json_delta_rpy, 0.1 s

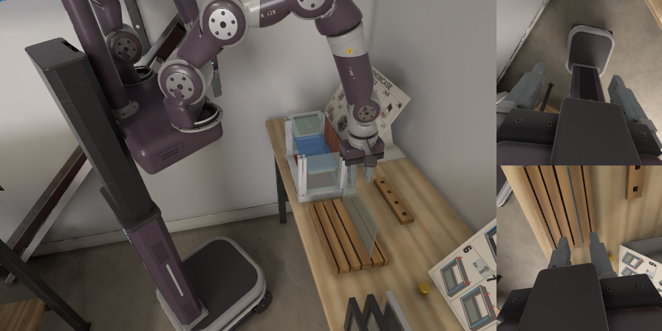R 346 -479 224, 5 -4 -100, 84 -54 6, 30. L 289 131 323, 0 0 -100, 0 -100 0, 94. Base. Camera -227 -806 813, 43 64 -64, 76 -63 -12

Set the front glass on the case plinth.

{"right": {"position": {"x": -2.5, "y": -4.9, "z": -1.4}, "rotation": {"roll": 0.8, "pitch": 0.9, "yaw": 0.0}}}
